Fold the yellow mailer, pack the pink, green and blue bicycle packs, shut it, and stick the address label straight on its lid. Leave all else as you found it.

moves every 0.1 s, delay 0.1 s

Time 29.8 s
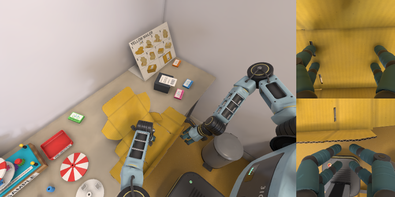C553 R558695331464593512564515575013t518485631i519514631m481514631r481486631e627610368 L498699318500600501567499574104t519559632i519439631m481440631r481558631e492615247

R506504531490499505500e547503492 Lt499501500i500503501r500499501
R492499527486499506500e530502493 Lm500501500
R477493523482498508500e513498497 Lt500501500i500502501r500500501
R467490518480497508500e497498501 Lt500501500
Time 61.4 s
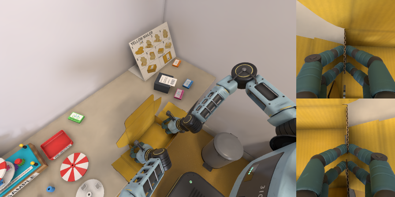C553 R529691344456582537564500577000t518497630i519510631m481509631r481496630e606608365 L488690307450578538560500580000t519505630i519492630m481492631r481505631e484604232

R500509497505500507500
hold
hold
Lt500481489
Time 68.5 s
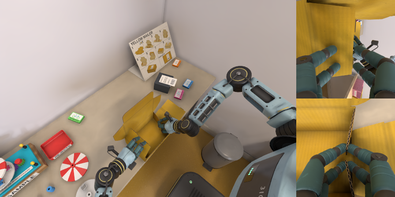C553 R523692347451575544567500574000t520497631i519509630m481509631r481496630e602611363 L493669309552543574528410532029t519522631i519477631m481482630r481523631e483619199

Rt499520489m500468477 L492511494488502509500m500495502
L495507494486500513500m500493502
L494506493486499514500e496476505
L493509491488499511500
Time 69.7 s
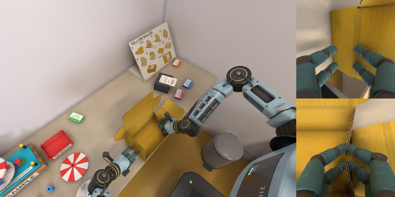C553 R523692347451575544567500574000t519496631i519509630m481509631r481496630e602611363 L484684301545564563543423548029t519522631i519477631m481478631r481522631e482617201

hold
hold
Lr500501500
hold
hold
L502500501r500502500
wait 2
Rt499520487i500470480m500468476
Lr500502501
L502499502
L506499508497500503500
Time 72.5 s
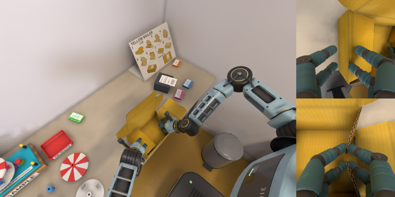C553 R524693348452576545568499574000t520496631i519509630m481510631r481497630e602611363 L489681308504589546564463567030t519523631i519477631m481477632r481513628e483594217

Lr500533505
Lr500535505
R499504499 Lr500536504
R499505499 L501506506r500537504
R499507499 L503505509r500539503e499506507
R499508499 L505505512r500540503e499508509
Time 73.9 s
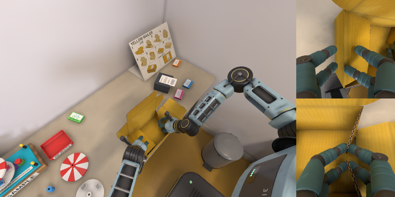C553 R524693349452575545568499574000t520497630i519510630m481511631r481498629e602611363 L491682311503589546564463567030t519523631i519477631m481477632r481505621e482598219

Lr500561507
L502515508501499500500r500561506
L500512508502500496500
L498510508503501491500
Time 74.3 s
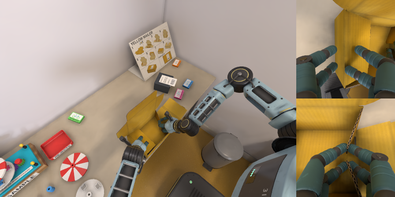C553 R524693349452575545568499574000t520497630i519510630m481511631r481498629e602611363 L491682310504589546564462567030t519523631i519477631m481477632r481507620e482599219

L497506509504502488500
L497504510505502486500r500559506
L499504510507502485500
L498504505509503485500r500508502
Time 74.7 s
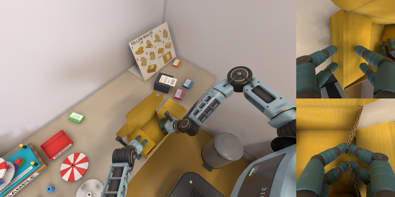C553 R524693349452575544567500574000t521497630i519509630m481512631r481499629e603611363 L490683313520585548560450563030t519523631i519477631m481477632r481548631e481605216

L498503499511503484500r500472502
L499504499510503485500r500465502
L499503500507502490500m500502499r500475499
hold
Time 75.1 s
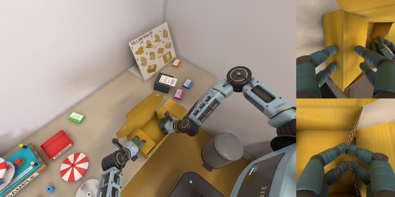C553 R524693349452575545568500574000t520497630i519509629m481512631r481499629e602611363 L490684313537574556551434555030t519523631i519477631m481476631r481532632e481615212

hold
Lm500502500
Lm500503500r500499500
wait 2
L502502500496498506500m500503500
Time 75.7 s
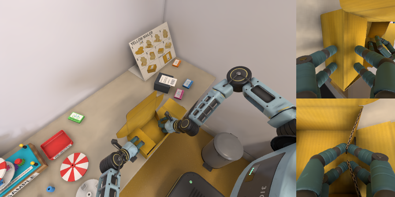C553 R524693349451575545567500574000t520497630i519509629m481512631r481499629e602611363 L490684313539572557550432553030t519523631i519477631m481476631r481524631e481617212

L503503500493497512500
L505503500490496516500m500503500
L505503500490496518500m500502500
L504505500491495519500
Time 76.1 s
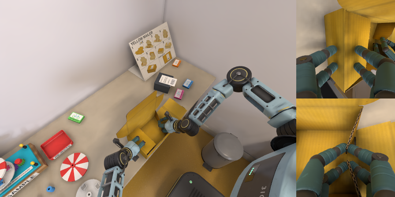C553 R524693349451575545567500574000t520497630i519509629m481512631r481499629e602611363 L490685313529580553556441558030t519523631i519477631m481477631r481524631e481612213

L504507501492495520500
L503509502494495521500m500501500e504478525
L502511503496495521500r500498500e503492520
L500512504498495522500e502504516
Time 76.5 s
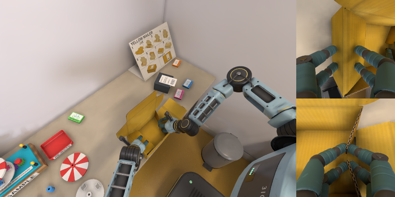C553 R524693349451575545567500574000t520497630i519509629m481512631r481499629e602611363 L491687313507588546563460566030t519523631i519477631m481478631r481525631e482602220

L499511505500495522500m500501500e502509516
L497510506502495522500r500496500e503509518
L496509507503495522500r500495501
L495509507504496522500m500501500
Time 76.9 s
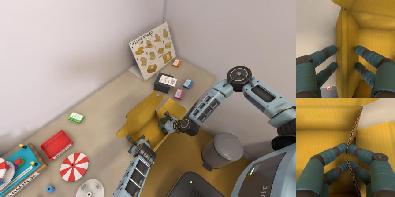C553 R524693349451575545567500574000t520497630i519509629m481512631r481499629e602611363 L491690314482587545568478570030t519523631i519477631m481477631r481526631e483603226

L494508507505497522500r500495500
L494508507507498522500r500495499
L494507506507498520500r500495499
L495505505506499514500
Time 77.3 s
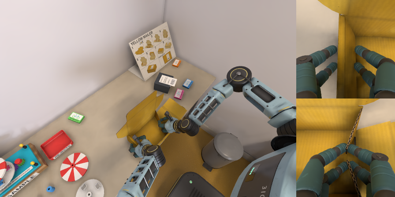C553 R524693349451575545567500574000t520497630i519509629m481512631r481499629e602611363 L489693317459577549569491572030t519523631i519477631m481477631r481524632e484608232

L497502503503499508500r500496499
Lm500501499
hold
hold
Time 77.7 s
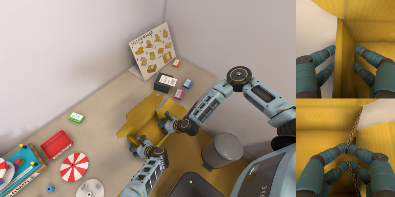C553 R524693349451575545567500574000t520497630i519509629m481512631r481499629e602611363 L488693318450569552569496572030t519523631i519477631m481476631r481522631e485612235

L498501499t500496500i500504500
L498501498m500500501r500499499
L498501497499500501500t500496500i500501500m500500501
Lt500496500i500498500r500499500
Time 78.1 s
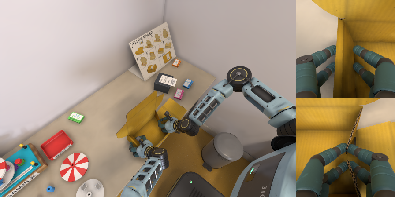C553 R524693349451575545568500574000t520497630i519509629m481512631r481499629e602611363 L487694318449569552569496573026t519521631i519479631m481476631r481522631e485612235

L498502497t500496500r500499500
Lt500496500m500500499r500499500
L498502497499500501500t500496500
L498502497t500496500
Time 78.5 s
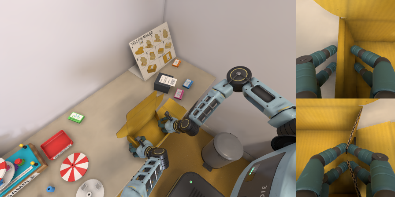C553 R524693349451575545568500574000t520497630i519509629m481512631r481499629e602611363 L487694318449569551569497573023t519516631i519477631m481476631r481524631e485612235

L498502496t500493497i500512497m500514496r500486496
L498502496500501501500t500485493i500525490m500527490r500473489
Lt500479488i500533483m500534483r500465482
Lt500481490i500528486m500530485
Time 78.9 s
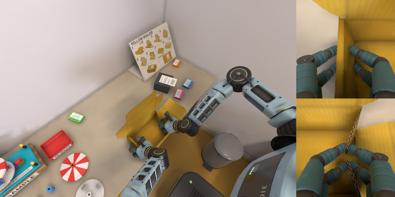C553 R524693348451575545567500574000t520497630i519509629m481512631r481499629e602611363 L487694317448569550569499573014t519512630i519483630m481483630r481521631e485612235

L499502498500500501500m500528485r500467483
Lr500468484
L499505498i500527486
L499509498
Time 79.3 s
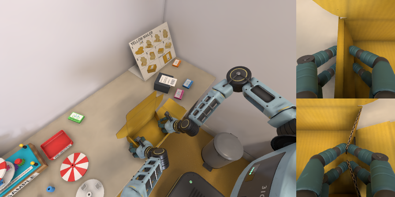C553 R524693348451575545567500574000t520497630i519509629m481512631r481499629e602611363 L487694317448569550569499573012t519512629i519483629m481483630r481520630e485611235

L499512498
L499515498
hold
hold
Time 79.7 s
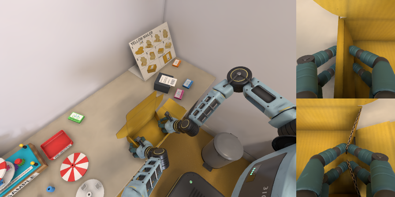C553 R524693348451575545567500574000t520497630i519509629m481511631r481499629e602611363 L487694317448569550568499573012t519511629i519483629m481483630r481520630e485612235

L498515498
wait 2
L499511499
L499508499
L500504500e501500503
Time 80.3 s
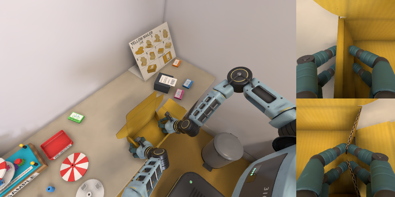C553 R524693348451575545568500574000t520497630i519509629m481511631r481499629e601612363 L487694317448570550569499573012t519511629i519483629m481483630r481520630e485612235

L500501500
L500500499502501498500
L499500499504501494500
L499499498505501492500
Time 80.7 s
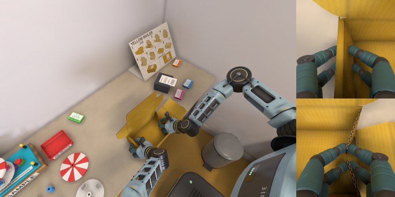C553 R524693348451575545567500574000t520497630i519509629m481512631r481499629e602612363 L487694317448570550569499573012t519511629i519483629m481483630r481519630e485611235

L499498498505501491500i500527485m500529484r500473485
L499498498505501490500i500526486m500529484r500477487
L499497498505501490500i500524487r500481489
Li500520489r500490495
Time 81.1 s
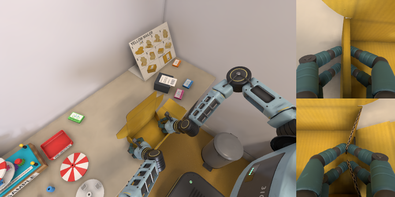C553 R524693348451575545567500574000t520497630i519509629m481512631r481499629e602612363 L486694316456573553568489572003t519509628i519489627m481486629r481506626e484610230

L501497500
L501498500501500498500
Lt500484491i500518490
hold
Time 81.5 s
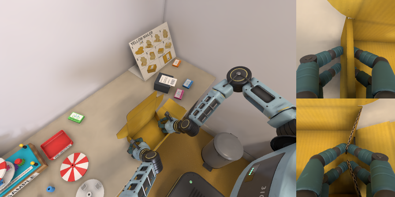C553 R524693348451575544567500574000t520497630i519509629m481512631r481499629e602611363 L486693316461573555568483571003t519510628i519490627m481486629r481507627e483610227

hold
L501500501499499502500
L501501501498499506500
L501501500497498508500
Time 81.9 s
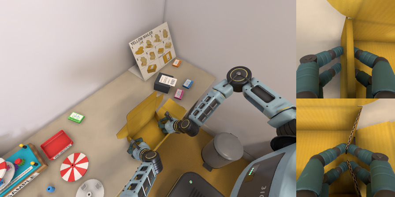C553 R524693348451575544567500574000t520497630i519509629m481512631r481499629e602611363 L486693316459573555569485571003t518510628i519490627m481486629r481507627e483610227

L501501500497498509500
L501502500496498509500
L501503500496499509500
L501505500498499507500
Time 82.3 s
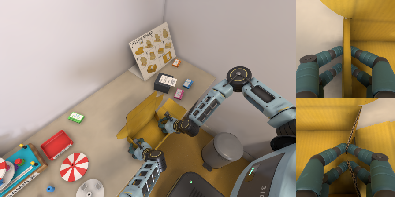C553 R524693348451575544567500574000t520497630i519509629m481512631r481499629e602612363 L486694315452571551569495572004t519509628i519490627m481489628r481508627e484611231

L500508501
L500512501t500484492i500519490m500522487r500486494
L500515501t500485493i500521488r500481489
hold
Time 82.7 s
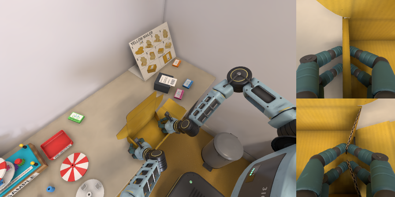C553 R524693348451575545567500574000t520497630i519509629m481512631r481499629e602612363 L486694315451571550570497572003t519509627i519489627m481489628r481509627e484611232

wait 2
Lt500493497i500511495m500512494r500490495
Lt499500500i500500501m500501500r500500501
Lt500502500i500498500m500498500r500502500
Lt500504500i500496500m500496500r500504500
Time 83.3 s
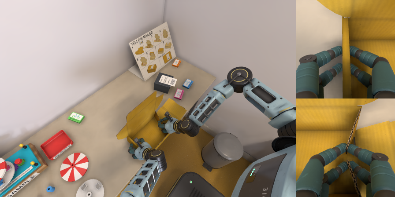C553 R524693348451575545567500574000t520497630i519509629m481512631r481499629e602612363 L486694315452572550570497572006t519510628i519488628m481488629r481510627e484611232

Lt500512501i500489501m500489501r500511501
Lt500516502i500486502m500487502r500516503
L499513501502497507500t500512502i500490502r500512503
Lt500506502i500494502
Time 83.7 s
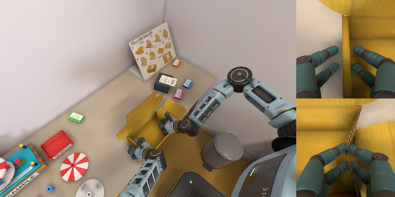C553 R524693348451575545567500574000t520497630i519509629m481512631r481499629e602612363 L486695315453573550570497572030t519523629i519477629m481478630r481522629e484611232

Lm500497501r500503501
Lr500502501
hold
Li500499500
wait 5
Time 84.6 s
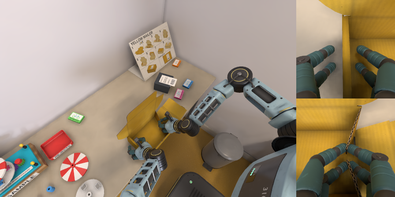C553 R524693348451575544567500574000t520497630i519509629m481512631r481499629e602612363 L486695315452573549569497572038t519527631i519473631m481473631r481527631e485611233

L498514501504498508500
hold
L498515501505498509500e505514511
L498516501e505514511
Le505517510
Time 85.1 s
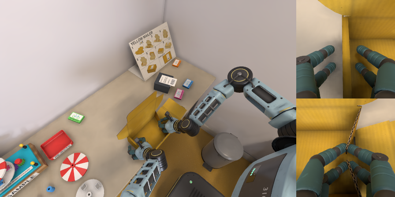C553 R524693348451575544567500574000t520497630i519509629m481512631r481499629e602612363 L487695315452572550570497572038t519527631i519473631m481473631r481527631e485611233

hold
hold
L496514501
L496510501
L496507501
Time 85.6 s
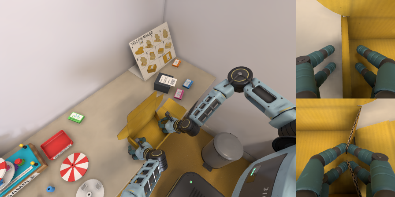C553 R524693348451575544567500574000t520497630i519509629m481512631r481499629e602612363 L487695315452572550570497571038t519527631i519473631m481473631r481527631e485610233

hold
hold
hold
L498509501503498506500
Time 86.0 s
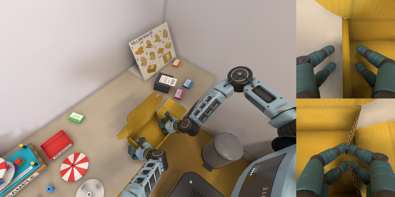C553 R524693348451575544567500574000t520497630i519509629m481512631r481499629e602612363 L486694315450570550569498572038t519527631i519473631m481473631r481527631e485611233

hold
hold
L498513501
L498517501
L498520501
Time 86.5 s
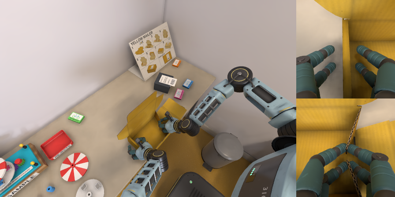C553 R524693348451575544567500574000t520497630i519509629m481512631r481499629e602611363 L486694315449570551569498572038t519527631i519473631m481473631r481527631e485611233

L498522501
L497522501
hold
R498502502500500500500 L497502502500500500500
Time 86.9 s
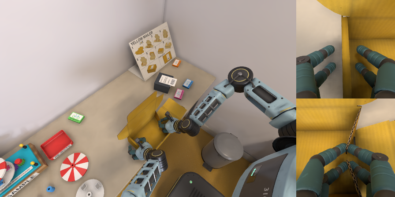C553 R525693348451575544567500574000t520497630i519509629m481512631r481499629e602612363 L487695315452572550570497571038t519527631i519473631m481473631r481527631e485611233

hold
hold
hold
hold
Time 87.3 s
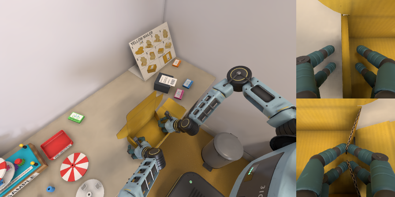C553 R524693349451575544567500575000t520497630i519509629m481512631r481499629e603611363 L486695316455575549570496571038t519527631i519473631m481473631r481527631e484610232

Rt499511494i500483492m500482491r500515491 L500503499t500495500i500505500m500505500r500495500
Rt501500500i500499500m500501500r500501500 L500505499
Rt500498500i500502500m500502500r500498500 L500506499t500495500m500505500r500495500
R501501499t500496500i500504500m500504500r500496500 L500507499t500495500i500505500m500505500r500495500
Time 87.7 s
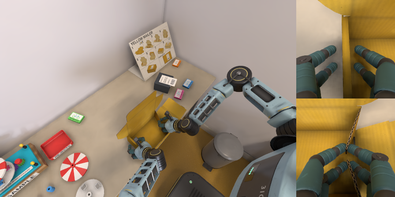C553 R524693349451575544567500574000t520495631i519510630m481514631r481498629e603611363 L486695316453573550570496571030t519523631i519476631m481477631r481523631e484610232

R505493497t499487499i500511500m500509499r500486500 Lt500495500i500504500m500505500r500495500
R510482495499500500500t498482500i500518501m500515500r500479501 Lt500495500i500504500m500505500r500495500
R515471496496499500500t499487501i500514501r500483502 L500506499t500495500i500504500m500505500r500495500
R517464499491498501500i500508500m500506500r500491501 Lt500495500i500504500m500505500r500495500
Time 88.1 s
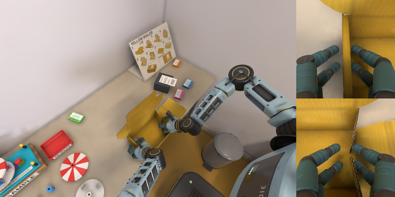C553 R526690348451575544567501574026t519480631i519523631m481525631r481483630e604610364 L486695316454574549570496571020t519517631i519481631m481482631r481518631e484610232

R517459505486497502500t500499500i500500501m500501500 Lt500495500i500504500m500505500r500495500
R517457509482497503500i500495500e557475509 Lt500495500i500504500m500505500r500495500
R517462513481497503500m500497500 Lt500495500i500504500m500505500r500495500
R518472516481496503500i500497500m500494500 Lt500499500i500504500m500501500r500495500
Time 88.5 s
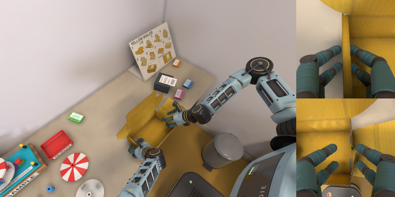C553 R532676349447580529564515575031t519478631i519525631m481528631r481478631e619602367 L486695316454574549570496571010t519511631i519485631m481487631r481512631e484610232

R521485522480496504500m500495500 Lt500501500i500504500m500500499r500499500
R525495528479496504500 Lt500495498i500505498m500507497r500494498
R528501532478496504500 Lt500486494i500517492m500520491r500482491
R529504534477496504500 Lt499479489i500528484m500531483r500471482
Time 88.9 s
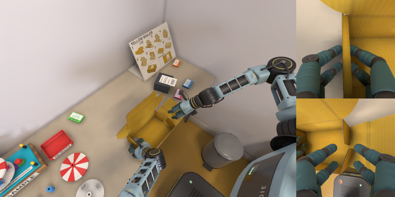C553 R540671356443582507559536572029t519478631i519523631m481523631r481478631e640601367 L486695316454574549570496571006t519510631i519488631m481488631r481510631e484610232

R529505535477496505500 Lt499478487i500531480m500533479r500469479
R529505534478496505500
R529505533478495505500 Lt500479488r500470480
R528507531479495504500 Li500530481
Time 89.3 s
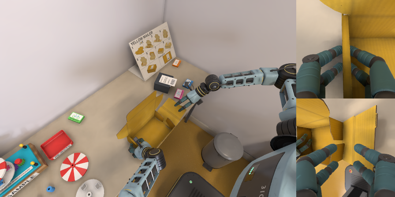C553 R549672366439578485554555563029t519478631i519523631m481523631r481478631e654605362 L486695316454574549570496571003t518508630i519489630m481489631r481508630e484610232

R526516529484496504500
R522524525490498503500
R515521517
R507512508
